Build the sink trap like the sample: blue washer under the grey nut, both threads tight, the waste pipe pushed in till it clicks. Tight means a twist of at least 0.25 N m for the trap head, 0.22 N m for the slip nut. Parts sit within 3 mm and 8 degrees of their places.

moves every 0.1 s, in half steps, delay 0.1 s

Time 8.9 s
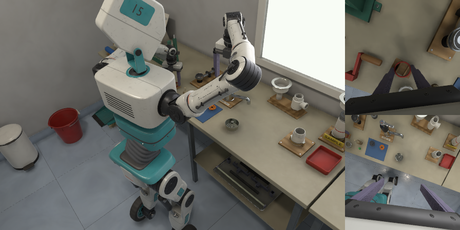C541 R541677498500600500577500436128e537618424 L470778642500600500594500465058e415677603

L499482498
L495462497
L481440494
L463426483
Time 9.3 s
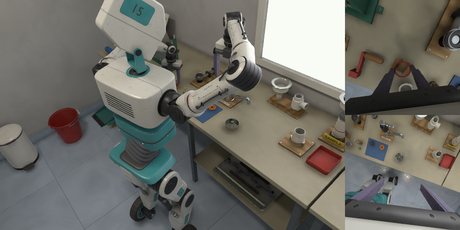C541 R542677498500600500577500436128e537618424 L469771641500600501594500465058e411672604

L438420472498502501500
L416424463498504501500
L401434455e375462493
L396446453498502501500e370490484
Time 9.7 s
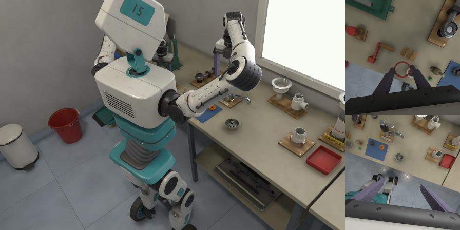C541 R541677498500600500577500436128e537618424 L452754633501600501593500463058e387660604

L404460458e387502479
L418470464497502503500e410504476
L440480474e436506479
L460488482499502503500e459504484
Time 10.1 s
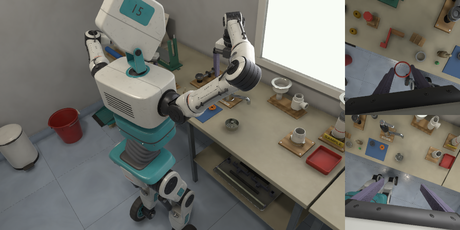C541 R541677498500600500577500436128e537618424 L434747625500600500593500462058e366661599

L480494492e480500492
L493498498e495498497
hold
L500502500
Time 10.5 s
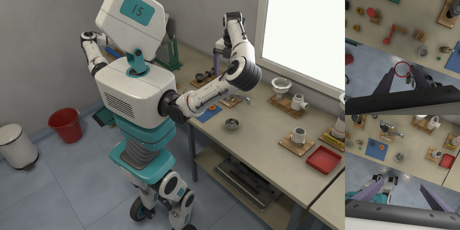C541 R541677498500600500577500436128e537618424 L432746624500600500592500461058e364660598

hold
B500500495
B500500487
B500500477
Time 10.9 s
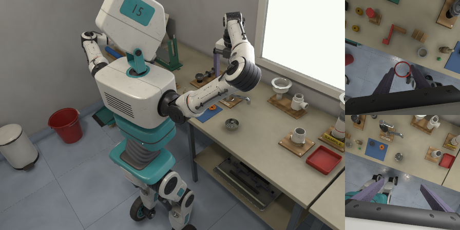C541 R542677497500600500576500435128e536618422 L434746624500600500592500460058e366661600

L502500499 B500500468
B500500460
R501500497 B500500452
L502500499 B500500444
